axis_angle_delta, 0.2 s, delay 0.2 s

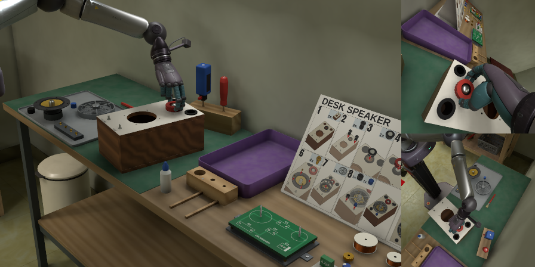R 630 -237 151, 1 0 -100, -28 -96 -1, 50, tips 15 13 125, 24 78 125, 6 78 125, -10 43 56, -22 42 51. Base. Camera -422 -1495 821, 62 66 -43, 73 -68 1

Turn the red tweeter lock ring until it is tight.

position: -0.1 0.2 0.0; rotation: 0.01 0.02 -1.00 23.4; gripper: 3.5; thumb: 0.0 1.4 -0.1; index: -0.1 -0.8 -0.1; middle: 0.0 -0.8 -0.2; ring: 0.0 0.0 0.0; little: 0.0 0.0 0.0
base: 0.0 0.0 0.0
